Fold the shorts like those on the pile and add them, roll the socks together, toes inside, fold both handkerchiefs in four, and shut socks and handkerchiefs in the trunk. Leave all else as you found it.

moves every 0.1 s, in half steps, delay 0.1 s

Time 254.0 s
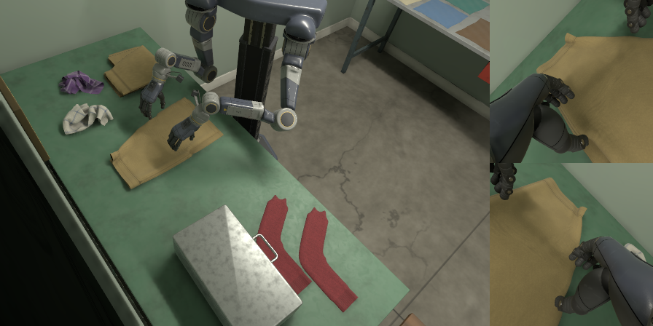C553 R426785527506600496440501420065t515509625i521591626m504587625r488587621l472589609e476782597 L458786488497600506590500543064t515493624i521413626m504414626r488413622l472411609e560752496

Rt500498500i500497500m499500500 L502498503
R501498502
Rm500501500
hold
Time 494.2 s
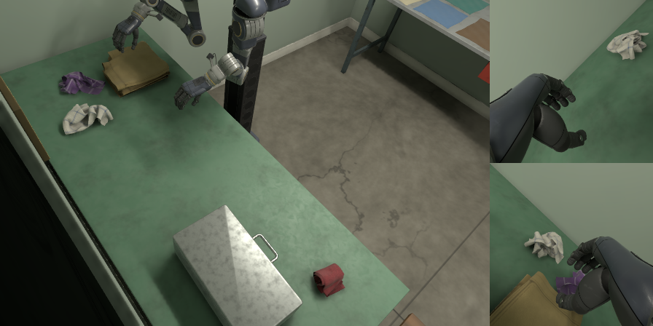C553 R389752589481595476443469424050t515514624i521579625m504579625r487579622l473581610e460766645 L462752510472595488588530538050t515486624i521421625m504421625r487420621l472418609e513764576

R449516472507494495500 L432512506500510497500
R440518464508494494500 L418516506500512497500
R442518466507492495500 L418516506500512497500
R445518468507492495500 L422514508500512497500
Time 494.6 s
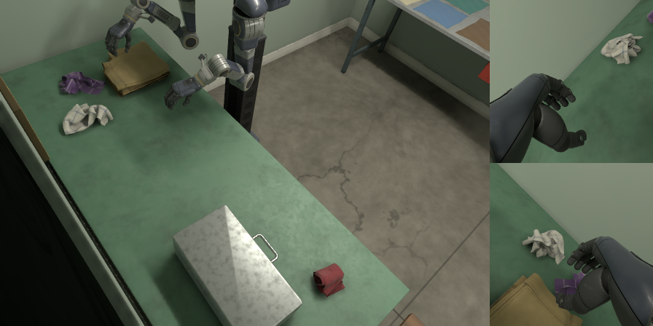C553 R380755585485597479445474421050t515514624i521579625m504579625r487579622l473581610e450766638 L450755511473596490590528532050t515486624i521421625m504421625r487420621l472418609e521766567

R445516468508494497500 L423514510501512499500
R445516468508494497500 L421514509501512499500
R443518467507492495500 L418514509501514499500
R442518468507492495500 L418512509501512499500
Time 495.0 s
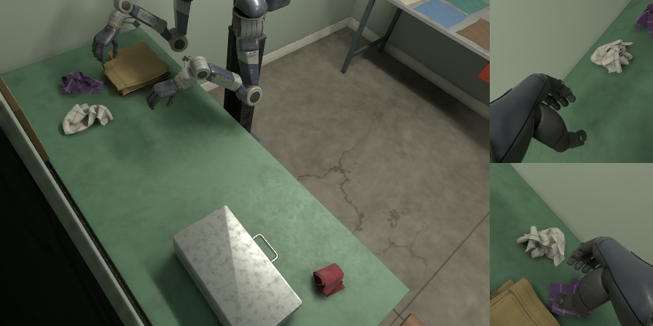C553 R367759577490598485449481416050t515514624i521579625m504579625r487579622l473581610e437764629 L433759513476597493594525524050t515486624i521421625m504421625r487420621l472418609e527763541

R442518468508494497500 L420512508501512499500
R445518468508494497500 L420512508501512499500
R445518468507492495500 L420512508501512499500
R443516467507492495500 L420512510501512499500e443464447
